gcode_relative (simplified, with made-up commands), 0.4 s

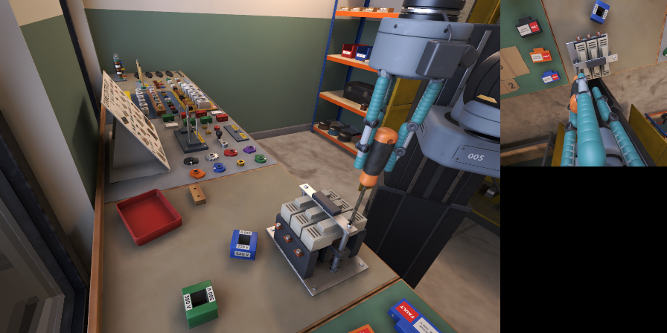R 328 -225 1145, 0 -2 -100, -17 -98 2, 37. Base. Camera 739 -276 1345, -78 -32 -54, -41 91 4

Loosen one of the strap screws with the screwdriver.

G91 G1 X7.6 Y-8.9 Z0.0 A0.0 B0.4 C49.2 S20.2
